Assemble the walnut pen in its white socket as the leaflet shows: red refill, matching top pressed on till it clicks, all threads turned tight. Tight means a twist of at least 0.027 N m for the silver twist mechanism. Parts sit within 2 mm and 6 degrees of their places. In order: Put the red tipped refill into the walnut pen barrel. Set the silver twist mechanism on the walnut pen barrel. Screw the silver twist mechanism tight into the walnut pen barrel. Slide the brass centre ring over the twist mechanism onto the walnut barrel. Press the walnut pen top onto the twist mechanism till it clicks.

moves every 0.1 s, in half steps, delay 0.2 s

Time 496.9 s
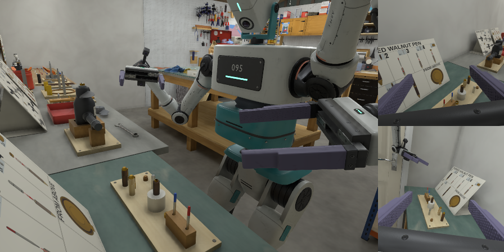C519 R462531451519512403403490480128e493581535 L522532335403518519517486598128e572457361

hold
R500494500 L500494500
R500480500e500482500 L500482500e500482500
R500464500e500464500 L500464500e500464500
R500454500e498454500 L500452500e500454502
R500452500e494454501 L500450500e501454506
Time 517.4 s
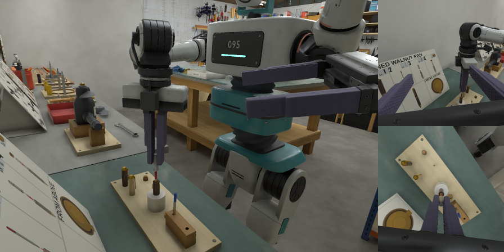C519 R484564369500600499599500485011e467508441 L521514335403518519517486598128e569439358

R500520500e499504502
R500520500500496500500e499504502
R500516500e500506500
R502512500502500500500e502506501
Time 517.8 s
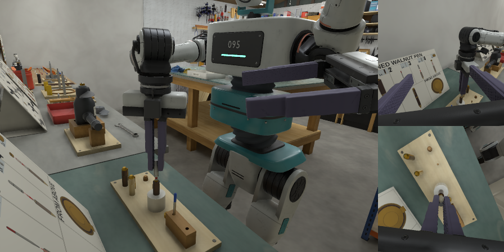C519 R484568369500600499600500497011e466510442 L521514335403518519517486598128e569439358

R500506500e503502497
hold
R500504502
hold
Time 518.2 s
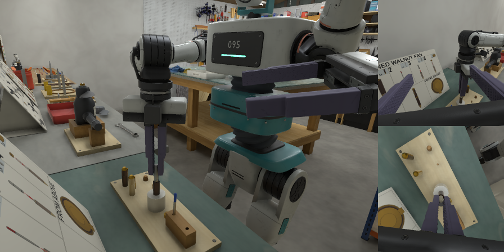C519 R484569368500600500600500497011e467510441 L521514335403518519516486598128e569439358

R500504500500508500500
R500504500500542500500
R500504502500578500500
R500504502500596500500
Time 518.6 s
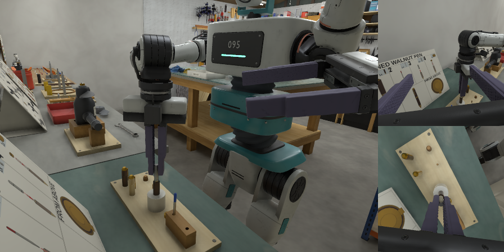C519 R484569368500600500600500495011e467510441 L521514335403518519517486598128e569439358

R500504500500600498500e501506498
R500504500501600498500
R498504500502602500500
R500504502500602500500
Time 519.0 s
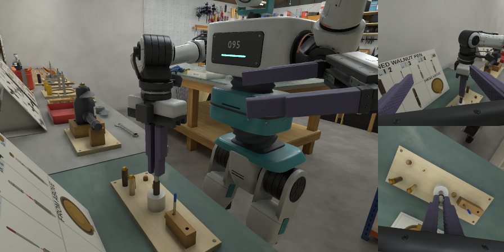C519 R484569368500600500577500436011e467512441 L521514335403518519517486598128e569439358

R500504502500600500500
R498504500500600500500e502508500
R500504500500602500500
R500504502500602500500
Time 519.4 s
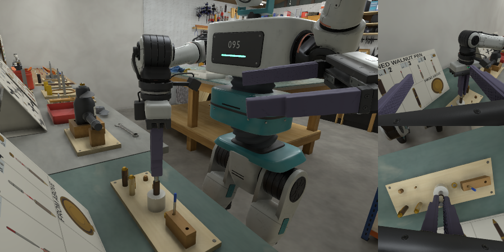C519 R484569368500600500503500400011e468514441 L521514335403518519517486598128e569439358

R500504502500600500500
R500504500502600500500e506510501
R500504500502594500508
R500504500500560500500
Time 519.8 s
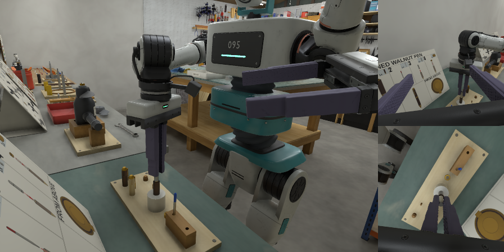C519 R484569368500600500434500425011e469517441 L521514335403518519517486598128e569439358

hold
hold
hold
hold
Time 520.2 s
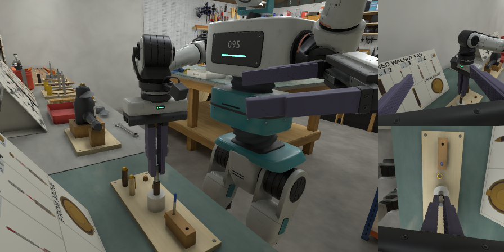C519 R484570368500600500412500452018e470518441 L521514335403518519517486598128e569439358

R500500502500494500500
R500500502500454500500
R500500500500412500500
R500498498500394500500e492480502
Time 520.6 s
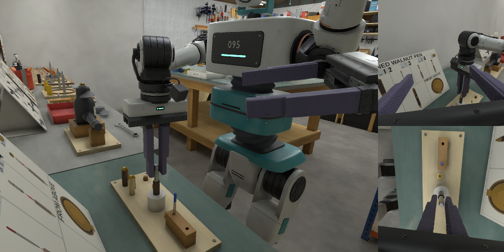C519 R484570369500600500415500447019e469518441 L521514335403518519517486598128e569439358

R500500500500390500500
R498500500500388500500
R500500500502388500500
R500500500502390500500
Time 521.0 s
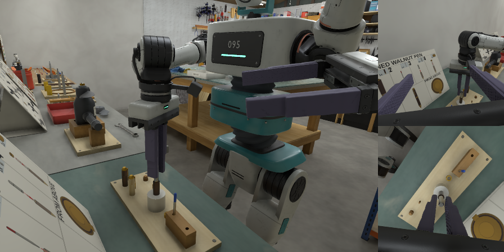C519 R484570368500600500468500405019e468515441 L521514335403518519517486598128e569439358

R500500500500390500500
R498500500500390500500e493488506
R500500500500390500500
R500498500500390500500
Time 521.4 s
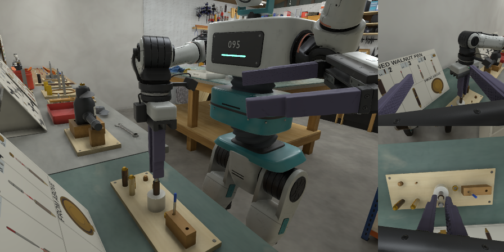C519 R484570369500600500558500419019e467513441 L521514335403518519517486598128e569439358

R500500500500390500500
R500500500500390500500e498488499
R500500500500388500500
R500500500500388500500
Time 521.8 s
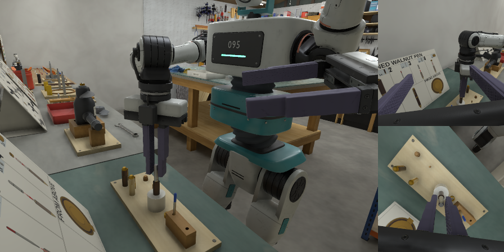C519 R484570369500600500599500488019e467511442 L521514335403518519517486598128e569439358

R500500500500390500500
R500500500500390500500e499486496
R500500500500390500500
R500500500500390500500
